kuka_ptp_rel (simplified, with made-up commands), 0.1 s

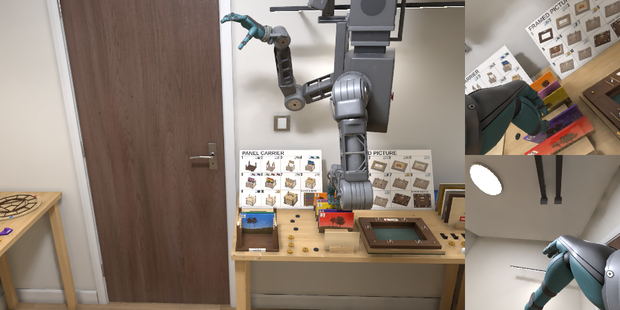R joints 61 7 -34 119 19 -56 50, 503 92 879, 53 77 -34, 48 6 88, 96, tips 15 -12 123, 21 106 124, 4 106 125, -13 107 122. L joints -12 29 -73 114 -6 -46 3, 91 -61 134, 1 0 -100, -29 96 -1, 12, tips 15 -33 124, 21 -60 125, 4 -61 125, -13 -61 122. Torso joints 699. Base. Camera -78 1636 992, 34 -87 -35, -94 -35 -3

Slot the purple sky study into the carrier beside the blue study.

L: PTP_REL {A1 0.11, A2 -0.20, A3 0.05, A4 -1.07, A5 0.06, A6 0.86, A7 0.00}
